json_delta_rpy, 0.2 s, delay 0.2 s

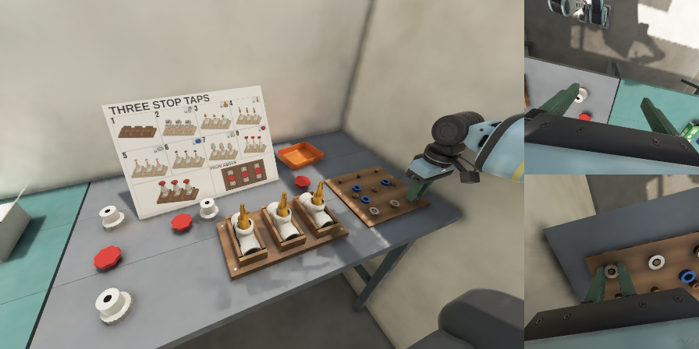R 456 -605 828, 0 0 -100, 1 100 0, 22. L 349 260 995, 0 0 -100, 0 100 0, 110. Base. Camera 217 -32 1249, 73 -29 -62, -37 -93 0

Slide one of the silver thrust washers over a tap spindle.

{"right": {"position": {"x": 1.4, "y": 6.9, "z": 34.3}, "grip": 0.00}}
